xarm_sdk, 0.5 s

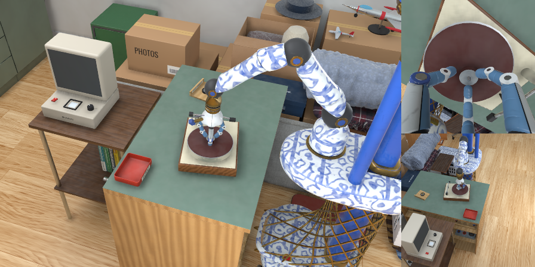R 519 106 948, 0 0 -100, 24 -97 0, 39, tips 0 -34 145, 21 12 144, -21 12 144. Base. Camera 227 1250 2070, 21 -70 -68, -95 -31 3
arm.set_servo_cartesian([518.9, 105.7, 948.4, 179.9, -0.2, 13.9])
arm.set_gripper_position(234)
arm.move_thumb(0.0, -33.6, 145.0)
arm.move_index(21.3, 12.3, 143.8)
arm.move_middle(-21.2, 12.1, 143.8)
base.move(0.0, 0.0, 0.0)

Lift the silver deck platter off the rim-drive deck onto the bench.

arm.set_servo_cartesian([519.4, 105.9, 943.5, 179.9, -0.4, 13.9])
arm.set_gripper_position(306)
arm.move_thumb(0.0, -32.7, 146.7)
arm.move_index(27.9, 16.3, 146.6)
arm.move_middle(-27.8, 16.1, 146.6)
base.move(0.1, -0.1, 0.0)
